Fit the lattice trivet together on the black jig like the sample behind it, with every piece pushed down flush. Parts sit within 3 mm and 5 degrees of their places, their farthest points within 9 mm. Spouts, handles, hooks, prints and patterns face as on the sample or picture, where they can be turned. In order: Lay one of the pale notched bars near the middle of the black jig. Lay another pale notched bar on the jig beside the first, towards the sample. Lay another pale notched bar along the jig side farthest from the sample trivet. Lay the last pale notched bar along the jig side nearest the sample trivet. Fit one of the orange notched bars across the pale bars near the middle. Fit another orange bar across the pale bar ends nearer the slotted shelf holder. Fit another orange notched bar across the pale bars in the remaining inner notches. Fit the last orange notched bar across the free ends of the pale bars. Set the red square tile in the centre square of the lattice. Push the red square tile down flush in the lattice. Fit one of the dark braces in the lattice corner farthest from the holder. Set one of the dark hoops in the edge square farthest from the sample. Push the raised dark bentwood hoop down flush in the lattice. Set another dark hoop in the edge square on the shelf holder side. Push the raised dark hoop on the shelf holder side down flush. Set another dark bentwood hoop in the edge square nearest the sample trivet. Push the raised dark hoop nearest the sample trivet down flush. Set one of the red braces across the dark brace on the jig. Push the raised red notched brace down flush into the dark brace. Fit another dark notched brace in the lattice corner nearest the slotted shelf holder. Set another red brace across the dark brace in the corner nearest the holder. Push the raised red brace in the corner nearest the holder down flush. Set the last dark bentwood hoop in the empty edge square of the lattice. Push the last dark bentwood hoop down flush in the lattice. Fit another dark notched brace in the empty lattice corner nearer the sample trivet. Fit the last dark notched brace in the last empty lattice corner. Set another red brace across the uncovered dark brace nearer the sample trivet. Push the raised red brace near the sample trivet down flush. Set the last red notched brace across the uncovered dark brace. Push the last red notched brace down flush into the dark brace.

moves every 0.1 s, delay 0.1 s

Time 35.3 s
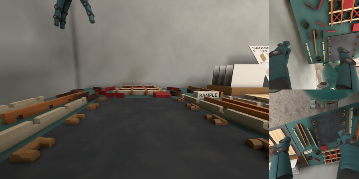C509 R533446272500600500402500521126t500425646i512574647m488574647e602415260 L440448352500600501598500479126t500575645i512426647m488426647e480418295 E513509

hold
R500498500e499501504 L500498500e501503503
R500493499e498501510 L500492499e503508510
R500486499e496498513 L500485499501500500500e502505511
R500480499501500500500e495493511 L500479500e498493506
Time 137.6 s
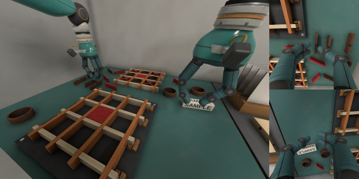C530 R536535302491600504409490539020t500481645i512518647m488518647e606465263 L447544362504600500412503546018t500518645i512483647m488483647e414467297 E510530

hold
hold
L499504500
L499510500501500500500
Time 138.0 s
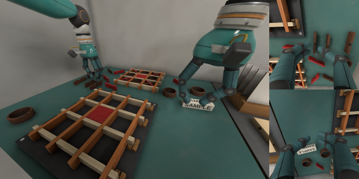C530 R536535302491600504409490539020t500481645i512518647m488518647e606465263 L447544362503600500412503547018t500518645i512483647m488483647e414467297 E510530

L500515500
L500516500
L500515500500500499500
L500512500
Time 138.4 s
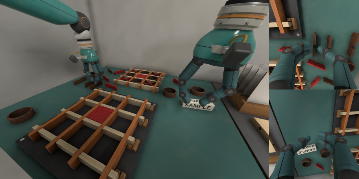C530 R536535302491600504409490539020t500481645i512518647m488518647e606465263 L447550362504600501412503547018t500518645i512483647m488483647e414471297 E510530

L500506500
hold
hold
Lt500495500i500506500m500506500
hold
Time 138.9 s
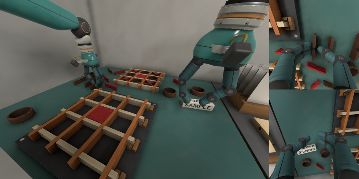C530 R536535302491600504409490539020t500481645i512518647m488518647e606465263 L447553362504600501412503547018t500518645i512483647m488483647e415472297 E510530

Lt500495500i500506500
Lt500495500i500506500m500506500
Lt500495500i500506500m500506500
Lt500497500i500506500m500506500
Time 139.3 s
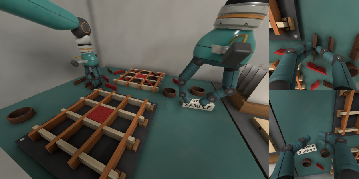C530 R536535302491600504409490539020t500481645i512518647m488518647e606465263 L447553362504600501412503547005t500512646i512490647m488490647e415472297 E510530

L500501500t500494497i500506497m500506497
Lt500481490i500515492m500515492
L500501500t500470481i500523486m500523486
Lt500468479i500525485m500524486
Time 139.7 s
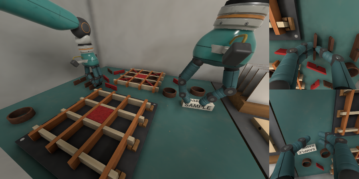C530 R536535302491600504409490539020t500481645i512518647m488518647e606465263 L447553362504600501412503547001t500511645i512492647m488493647e415472297 E510530

Li500525485m500524486
Li500525486
hold
hold
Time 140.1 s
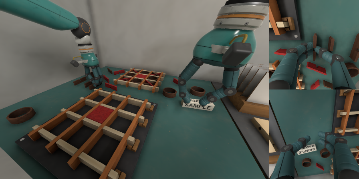C530 R536535302491600504409490539020t500481645i512518647m488518647e606465263 L447553362504600501412503547000t500510644i512493646m488493646e415472297 E510530

L500489500
L500477497500498500500
L501473481500492500500e478473493
L501476462500485500500e465468486
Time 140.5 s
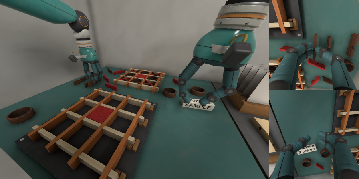C530 R536535302491600504409490539020t500481645i512518647m488518647e606465263 L447545359504600501409503542000t500510644i512493646m488493646e410466296 E510530

L500484449500480499500e461472482
L501492443499479499500e463478479
L501498440499478499500e468483480
L502498440499478499500e473485480
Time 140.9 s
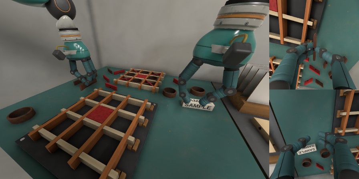C530 R536534302491600504409490539020t500481645i512518647m488518647e606465263 L448540335505600503401505512000t500510644i512493646m488493646e394455287 E510530

L502499440499479499500
L502499440499479499500
L501501441498479499500
L501502446499480499500
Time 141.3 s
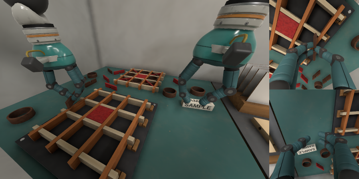C530 R536535302491600504409490539020t500481645i512518647m488518647e606465263 L449540309506600504402506480000t500510644i512493646m488493646e384451279 E510530

L502506460499484499500
L502509475499489499500e497501498
L501506488499495500500
hold
